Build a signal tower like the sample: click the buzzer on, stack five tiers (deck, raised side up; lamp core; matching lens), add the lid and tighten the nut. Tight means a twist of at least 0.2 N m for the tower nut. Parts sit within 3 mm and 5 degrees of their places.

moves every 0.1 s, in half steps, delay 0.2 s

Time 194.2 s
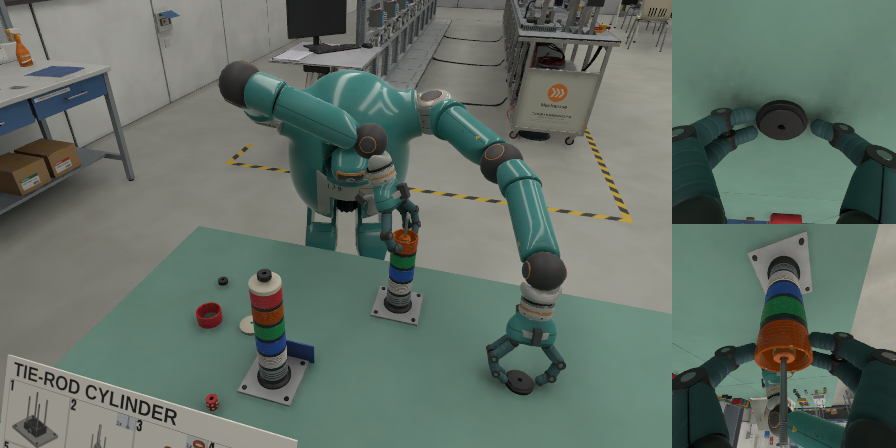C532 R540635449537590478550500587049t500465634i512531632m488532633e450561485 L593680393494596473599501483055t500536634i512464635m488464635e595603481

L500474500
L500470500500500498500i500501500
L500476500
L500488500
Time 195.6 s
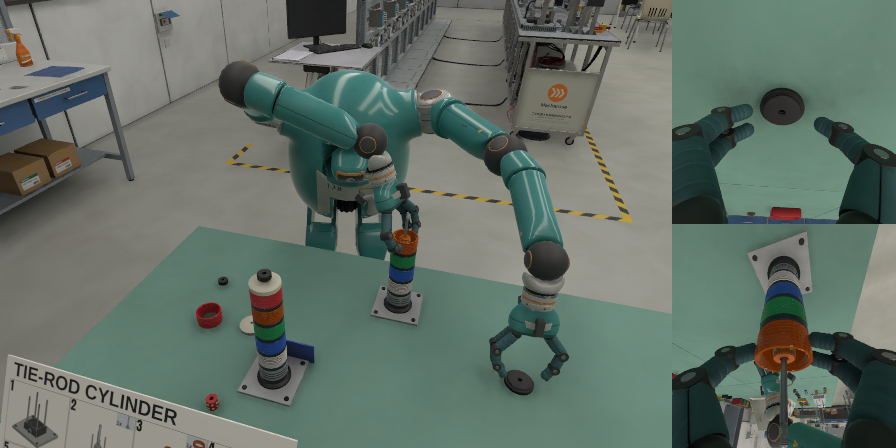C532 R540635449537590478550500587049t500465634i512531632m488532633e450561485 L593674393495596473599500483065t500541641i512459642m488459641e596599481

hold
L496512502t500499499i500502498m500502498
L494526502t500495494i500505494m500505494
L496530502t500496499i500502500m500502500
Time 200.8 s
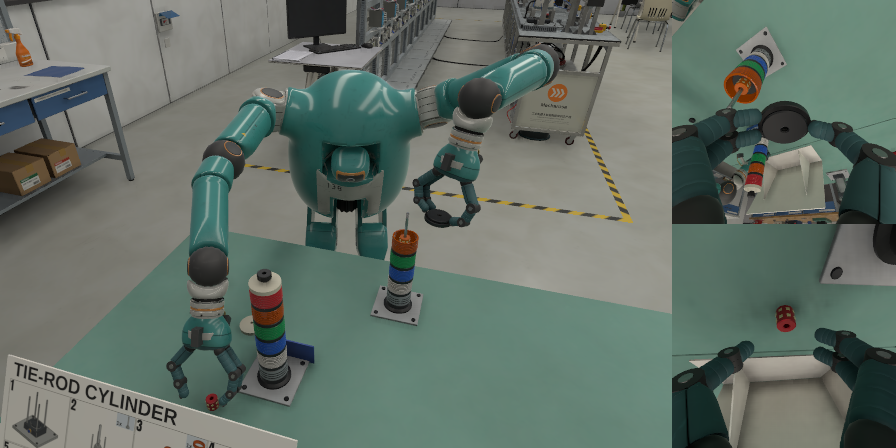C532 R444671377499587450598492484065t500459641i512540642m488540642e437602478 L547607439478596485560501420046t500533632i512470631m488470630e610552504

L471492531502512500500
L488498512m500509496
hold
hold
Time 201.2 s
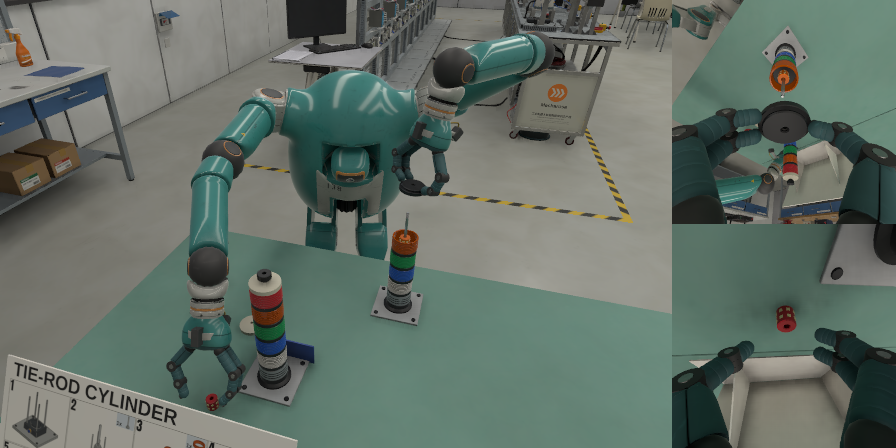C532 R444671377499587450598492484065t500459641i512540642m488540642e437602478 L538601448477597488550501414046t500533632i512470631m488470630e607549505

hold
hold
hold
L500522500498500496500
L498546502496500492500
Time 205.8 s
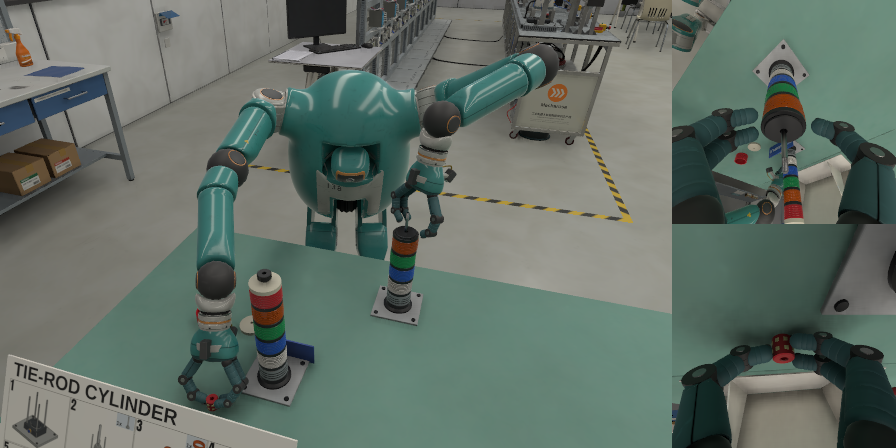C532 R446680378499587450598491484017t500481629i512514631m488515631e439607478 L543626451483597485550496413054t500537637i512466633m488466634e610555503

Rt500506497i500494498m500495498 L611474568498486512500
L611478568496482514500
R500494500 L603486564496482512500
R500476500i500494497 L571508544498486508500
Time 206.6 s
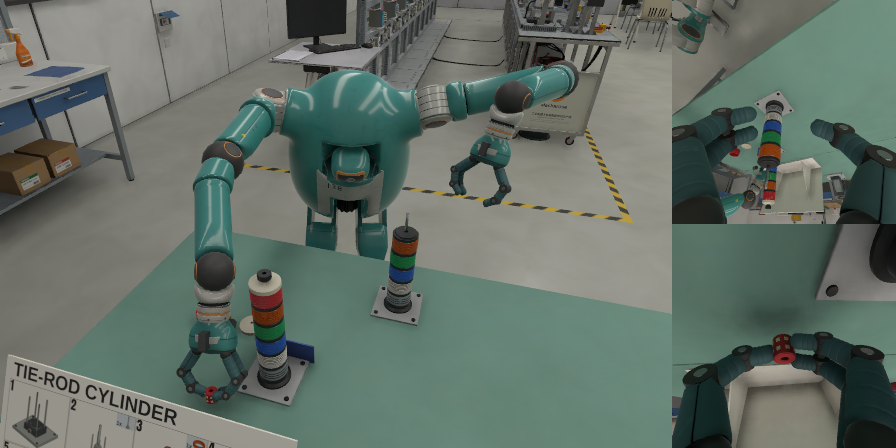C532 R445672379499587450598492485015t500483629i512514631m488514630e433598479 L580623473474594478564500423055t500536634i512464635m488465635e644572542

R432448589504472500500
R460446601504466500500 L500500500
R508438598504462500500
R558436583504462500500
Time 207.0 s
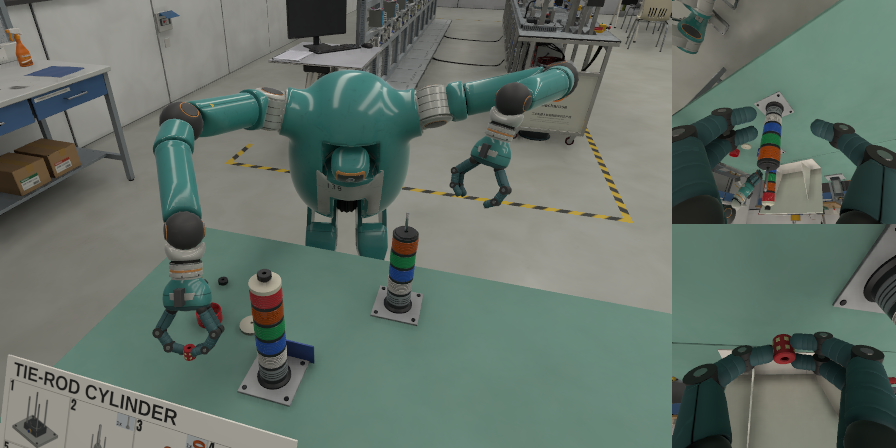C532 R433658397508587451600492504015t500483629i512514631m488514630e408580492 L580623473474594478564500423055t500536634i512464635m488465635e644573543

R593440562504466500500
R611444550504470502500e514460506
R615446546504470502500e524460499
R615446546504472500500e528466495
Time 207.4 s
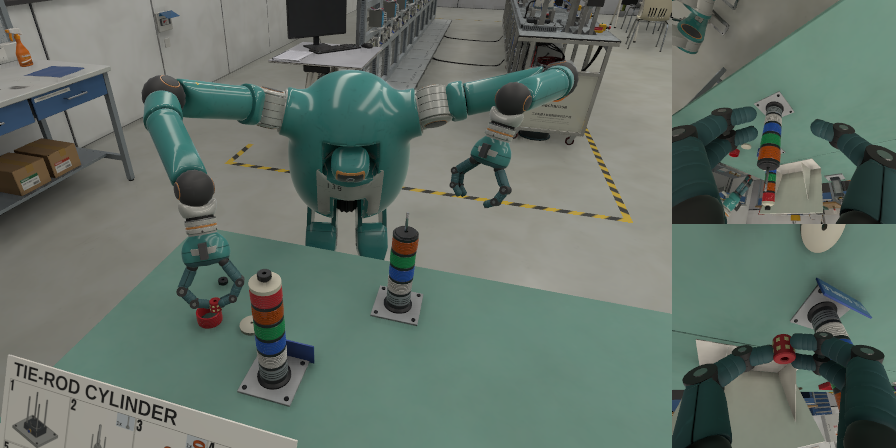C532 R448646411519588456596493526015t500483629i512514631m488514630e402573499 L580623473474594478564500423055t500536634i512464635m488465635e644573543

R615446546502472500500e530470493
R613444546502472500500e534470491
R615444546502472500500e540470489
R615446546504472500500e546476485
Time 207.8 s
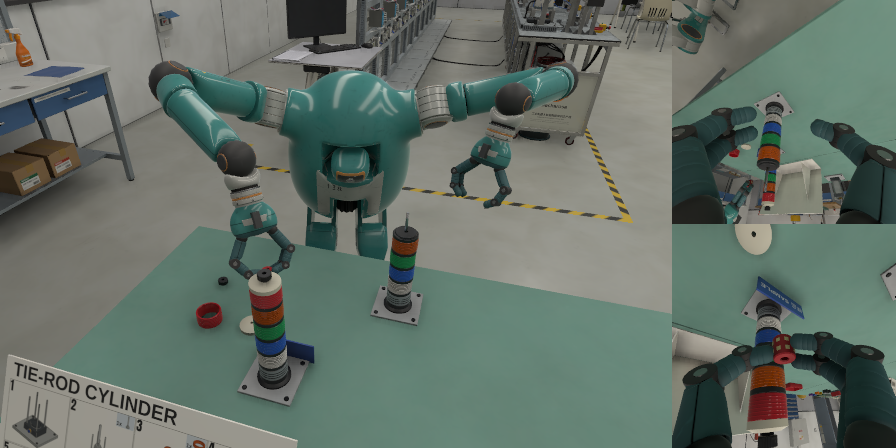C532 R473634421526588462589493546015t500483629i512514631m488514630e408565498 L580623473474594478564500423055t500536634i512464635m488465635e644573542

R613446544504472500500e552478483
R613444544502472500500e556476485
R613444546502472500500e562476485
R615450546502472500500e568480485
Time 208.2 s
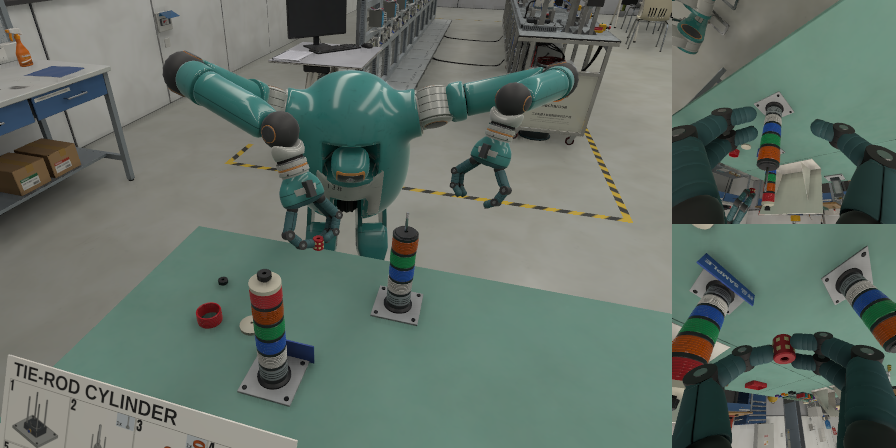C532 R497623431533589470577493563015t500483629i512514631m488514630e418559495 L580623473474594478564500423055t500536634i512464635m488465635e644573542

R615450546502472500500
R615462546502472500500
R613470544500472500500t500506498i500493496m500496499
R589486536500478500500
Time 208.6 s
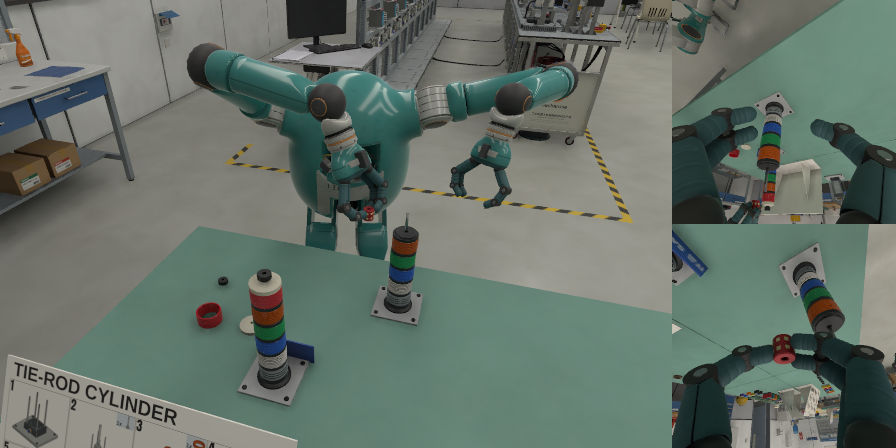C532 R526611443539590480560492580015t500483629i512514631m488514630e437554491 L580623473474594478564500423055t500536634i512464635m488465635e644573542

R563494527502486500500
R532498513
R512500504500498498500
hold
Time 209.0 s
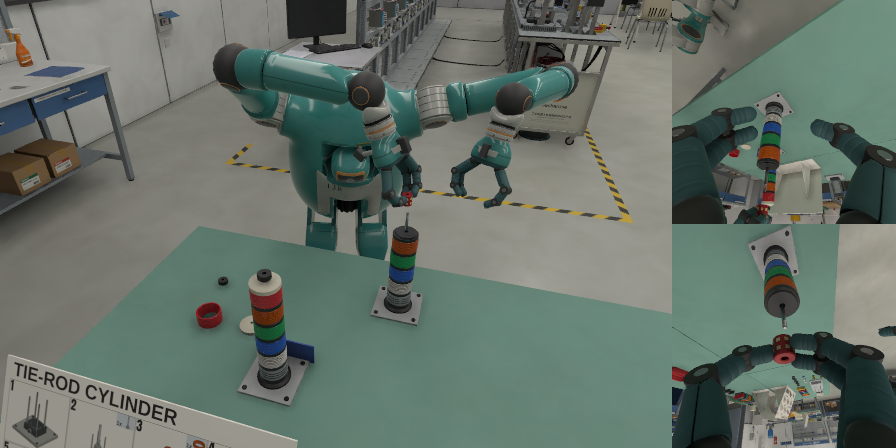C532 R540609450540590485550491586014t500483629i512514631m488514631e448554489 L580623473474594478564500423055t500536634i512464635m488465635e644573542

hold
hold
hold
hold
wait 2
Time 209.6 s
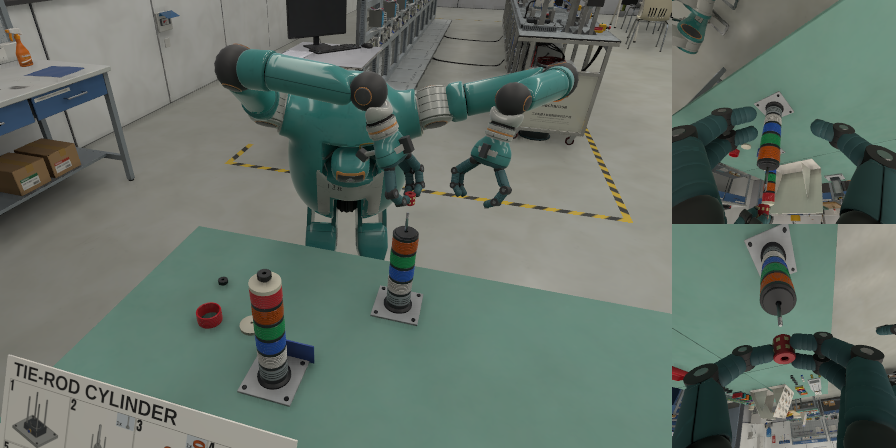C532 R540609449541590485550491586014t500483629i512514631m488514631e448554489 L580623473474594478564500423055t500536634i512464635m488465635e644573542

R498500500
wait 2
R498510502502500506500
R498520502504500510500
R500526500504500508500
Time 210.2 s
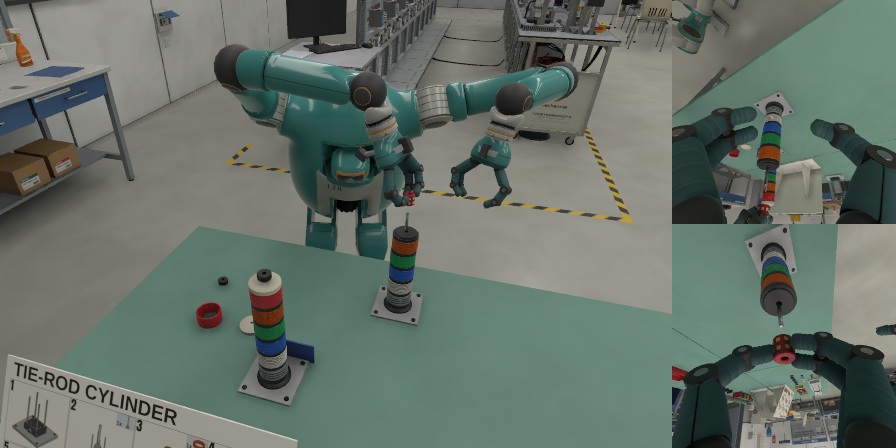C532 R540609450541590485550491586014t500483629i512514631m488514631e448554489 L580623473474594478564500423055t500536634i512464635m488465635e644573542

R500528500
R498530500
R498534502
R500540500t500506497i500493496m500494498
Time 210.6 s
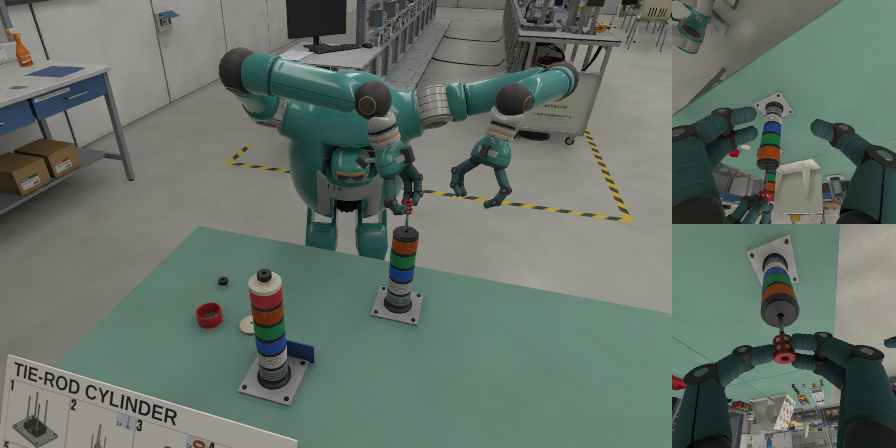C532 R540616450536592487551492586014t500483629i512513630m488514631e450556488 L580623473474594478564500423055t500536634i512464635m488465635e644573542

R500544500
R498540502
R498528502
R498516502
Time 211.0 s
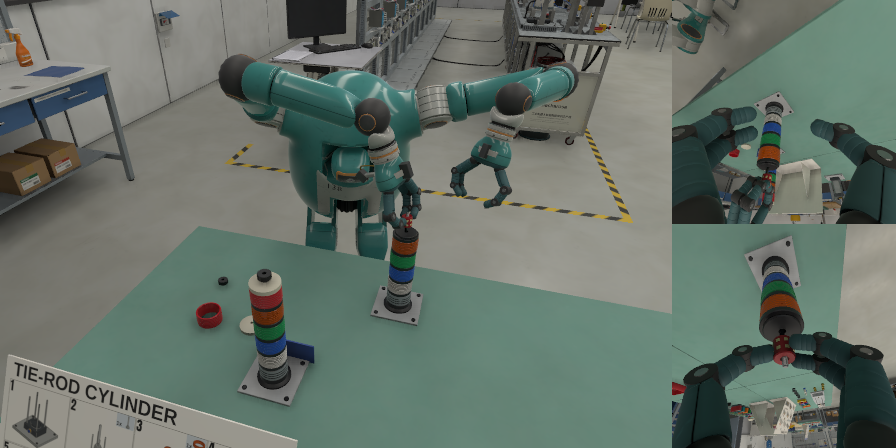C532 R540623450537592487551492586014t500483630i512513630m488514631e450558487 L580623473474594478564500423055t500536634i512464635m488465635e644573542

hold
hold
R498500500t500505497i500496498m500496498
Rt500502499i500498499m500499499
R498498502t500499500i500501500m500501500
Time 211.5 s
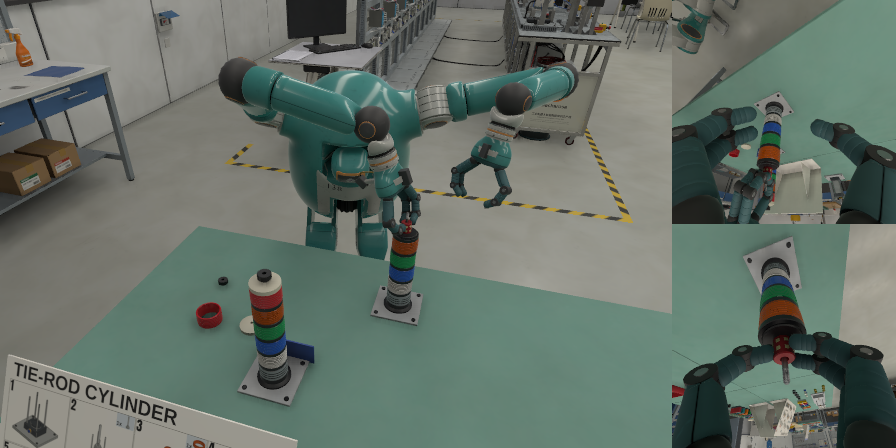C532 R540626450537592487551492586014t500483630i512513630m488514631e450560486 L580623473474594478564500423055t500536634i512464635m488465635e644573542

R496496502t500498500i500502500m500502500
R484484508t500496500i500504500m500503500
R466472519t500496500i500505500m500504500
R433476527t500489500i500513501m500513499e432472523
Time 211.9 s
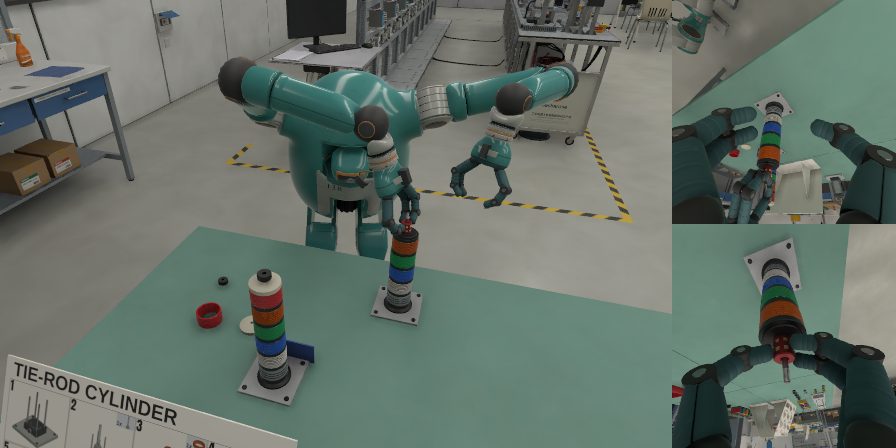C532 R539625450536592488551492586018t500481630i512514630m488517632e450560486 L580623473474594478564500423055t500536634i512464635m488465635e644573542

R403492532t500485504i500520507m500519505e405478530
R382516513498500500500t500484508i500518508m500517507e391500528
R376540489t500490507i500512506e392526522
R373554477500498500500e400534524
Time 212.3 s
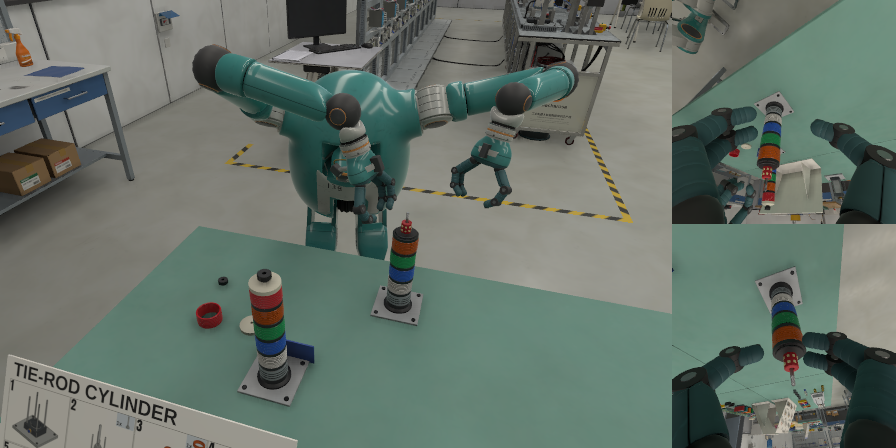C532 R523622456537592486551492586045t500468632i512530634m488531634e436555491 L580623473474594478564500423055t500536634i512464635m488465635e644573543

R375554473498498500500t500499501
R377552473
R375554473498500500500
R375554471498500500500
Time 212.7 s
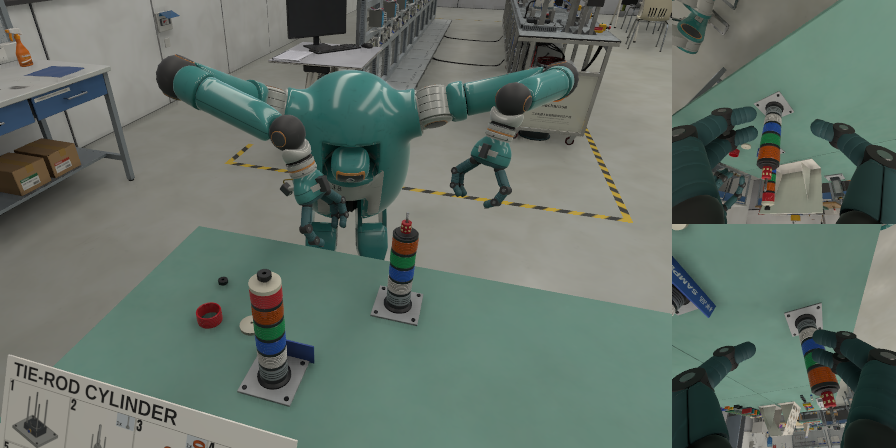C532 R495633450537592485550494586060t500461638i512537638m488538639e414561497 L580623473474594478564500423055t500536634i512464635m488465635e644573543

R375554471498500500500
R375554471496500500500
R375552473e455530537
R375552473498500502500
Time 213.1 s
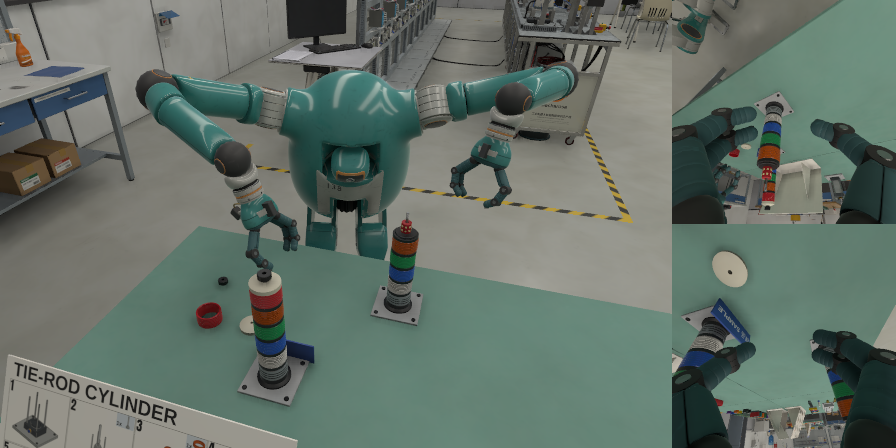C532 R465646443538591483550495587060t500461638i512538638m488538639e394573507 L580623473474594478564500423055t500536634i512464635m488465635e644573543

R377554473
R383558472496500500500
R395560476
R430554484496498500500
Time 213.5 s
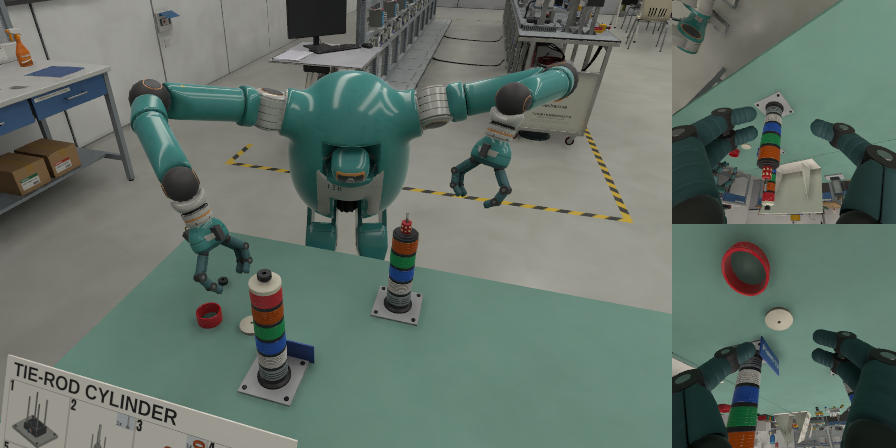C532 R439658436538590481550497587060t500461638i512538638m488538639e387580512 L580623473474594478564500423055t500536634i512464635m488465635e644573542

R464546493
R488530498
R498510500
hold
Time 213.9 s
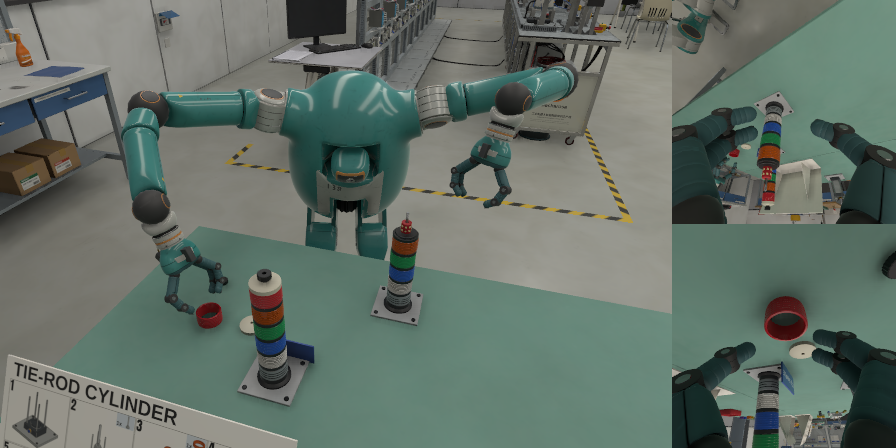C532 R429667434539590480549498587060t500461638i512538638m488538639e386586512 L580623473474594478564500423055t500536634i512464635m488465635e644573542

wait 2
R506510500
R512520502
R508534504
R502542502
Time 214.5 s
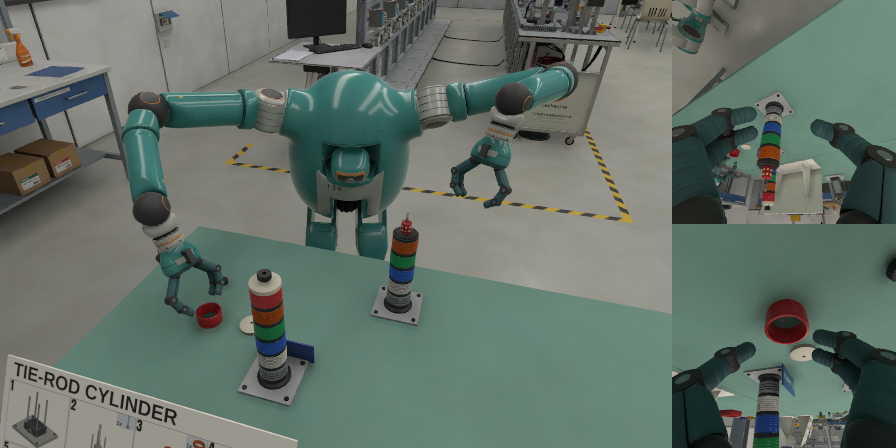C532 R430669434539590480549499587060t500461638i512538638m488538639e387586511 L580623473474594478564500423055t500536634i512464635m488465635e644573542

R500536500
R500524500e506502492
R500512500e504498496
hold
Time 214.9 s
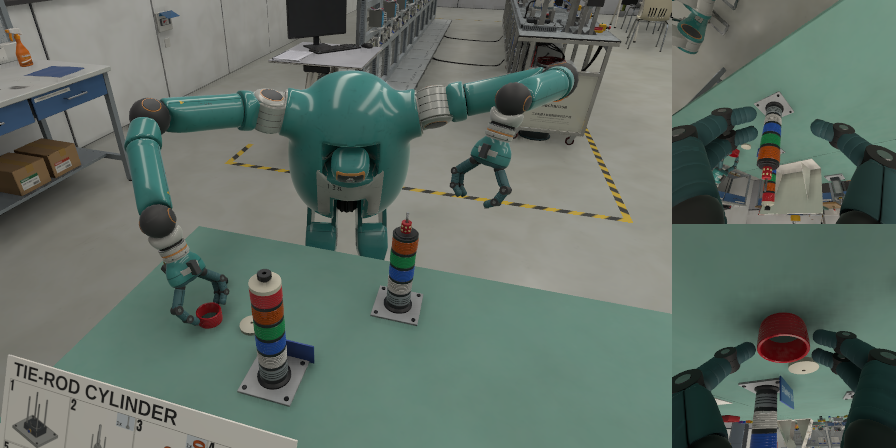C532 R430676434539590480549498587060t500461638i512538638m488538639e388589510 L580623473474594478564500423055t500536634i512464635m488465635e644573542

hold
hold
R500502500t500505495i500492492m500492492
R500506500t500512492i500488492m500488492
R500508500
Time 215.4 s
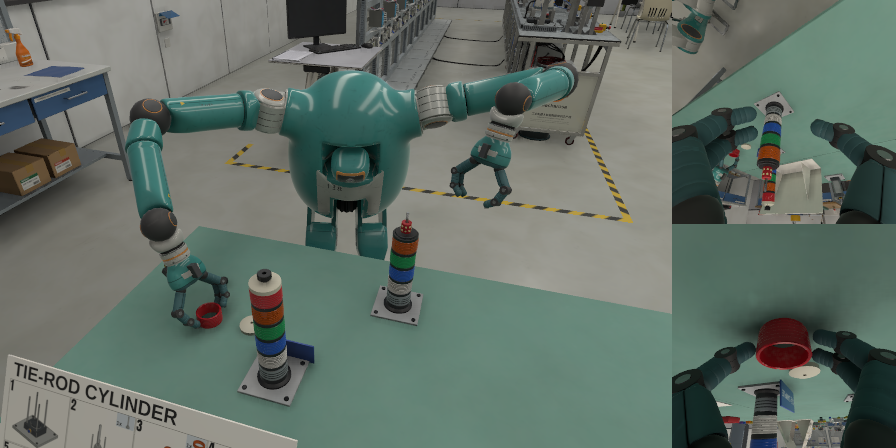C532 R430677434539590480549498587060t500461638i512538638m488538639e388589509 L580623473474594478564500423055t500536634i512464635m488465635e644573542

Rt500503501i500503503m500502503
R500502500t500502503i500502503m500500503
Rt500505502i500498502m500497501
R500500500i500495499m500494499
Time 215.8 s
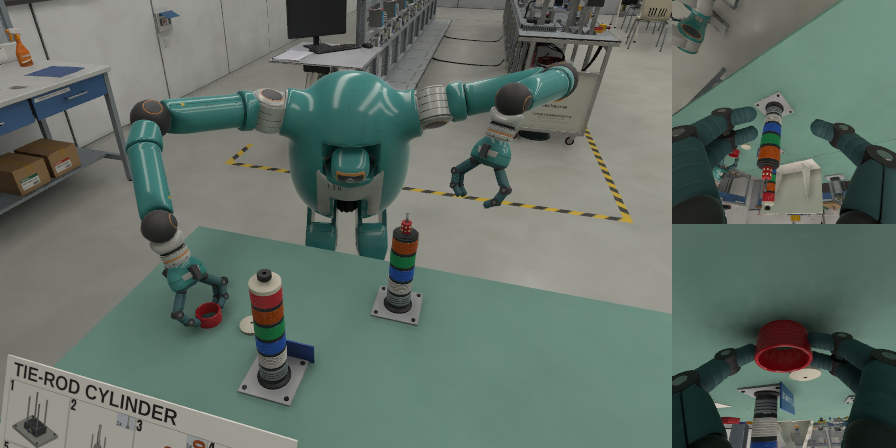C532 R430678434539590480549498587051t500465634i512532634m488534634e388589509 L580623473474594478564500423055t500536634i512464635m488465635e644573542

R500496500t500506497i500494496m500493496
R500478500
R504456500
R528430503t500507497m500495498
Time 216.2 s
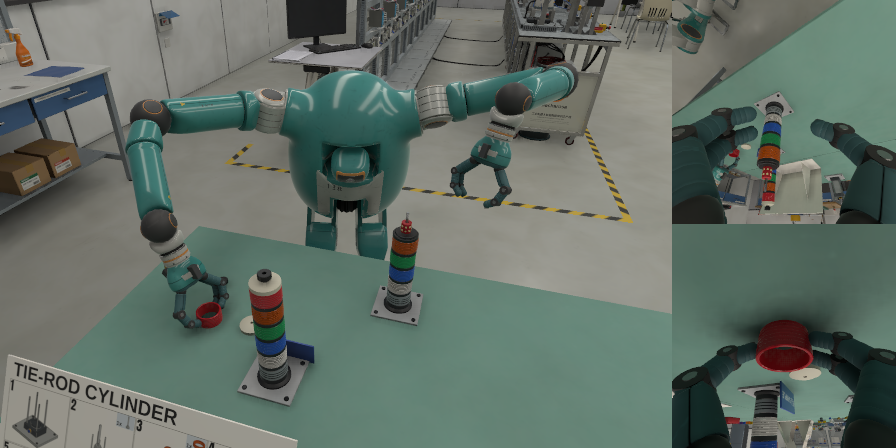C532 R430678434539590480549498587049t500466636i512531634m488533635e388589509 L580623473474594478564500423055t500536634i512464635m488465635e644573542

R558418507i500497499
R584418510
R604428512
R612434514e532458477
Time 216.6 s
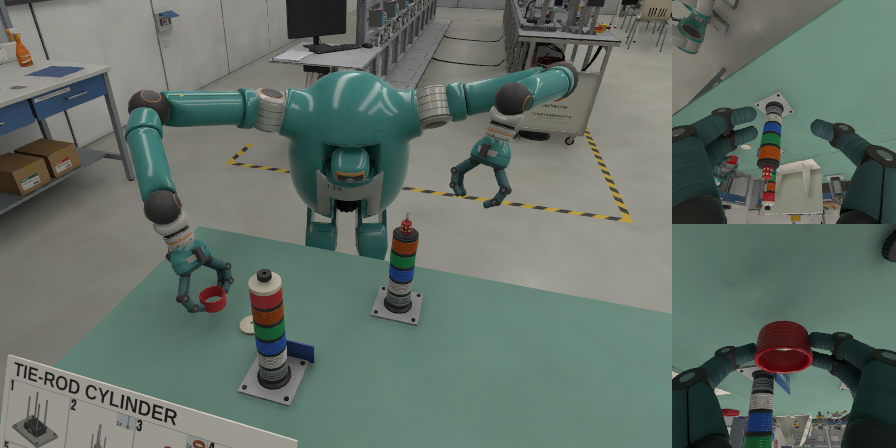C532 R436664435539590480549499587049t500465634i512531632m488532633e387583511 L580623473474594478564500423055t500536634i512464635m488465635e644573542

R612434514
R612432514
R612432516
R614432516502500500500
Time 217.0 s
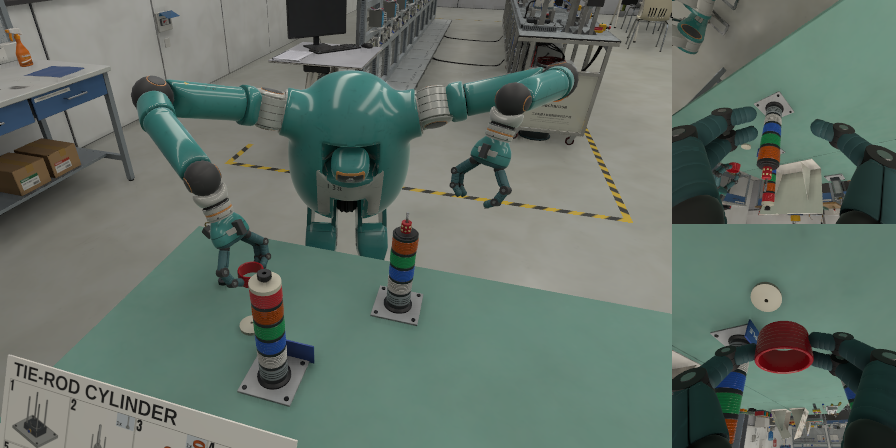C532 R463647439538590480549499587049t500466633i512531632m488532633e396572506 L580623473474594478564500423055t500536634i512464635m488465635e644573542

R612434514e565454467
R612434514e569452471
R612432514500500500500
R612432516
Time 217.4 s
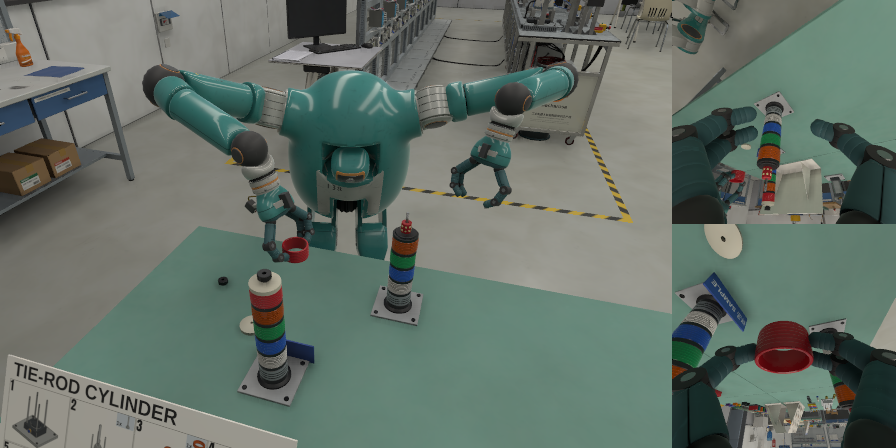C532 R484635442538591481549498587049t500466633i512531632m488532633e405566500 L580623473474594478564500423055t500536634i512464635m488465635e644573542

R612432514
R612432514
R612434516498502500500
R614440516
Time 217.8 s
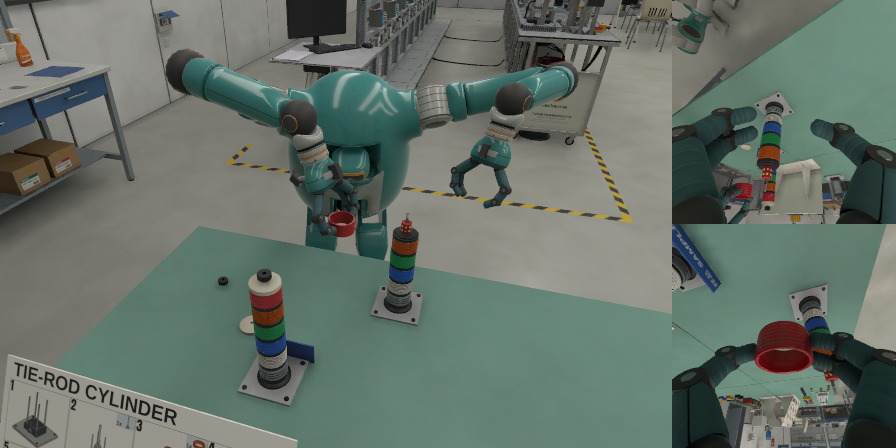C532 R511618446537591481549498587049t500466633i512531632m488532633e427555493 L580623473474594478564500423055t500536634i512464635m488465635e644573542

R612456516500500500500
R584514512e578496490
R548568505
R518580500
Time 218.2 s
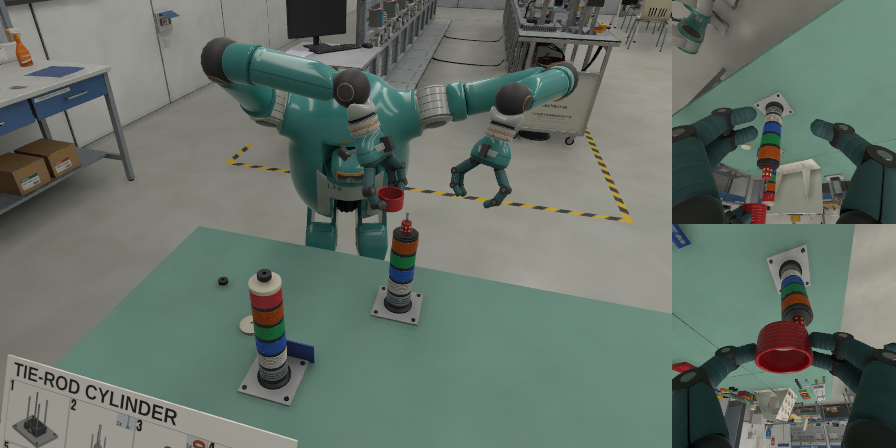C532 R533608449536591481550498587049t500466633i512531632m488532633e443551492 L580623473474594478564500423055t500536634i512464635m488465635e644573542

R506560498
R502530498
hold
hold
